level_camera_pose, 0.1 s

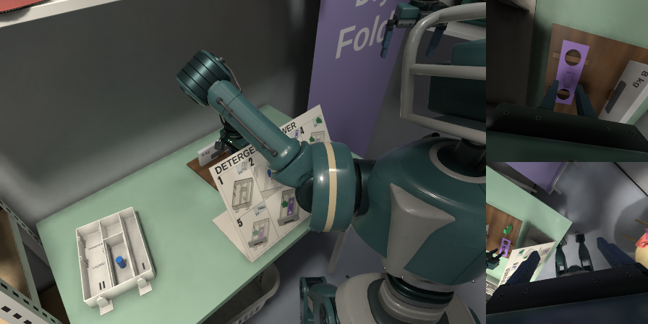R 437 348 789, 0 100 0, 100 0 -8, 110. L -50 686 732, 0 100 1, -68 -1 73, 32. Base. Camera 761, -3 69 73, 100 5 0
R609587447500600500600500492110 L487671433500600501432499573032 B500500500

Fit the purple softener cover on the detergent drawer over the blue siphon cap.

L487677433499600500432499573032
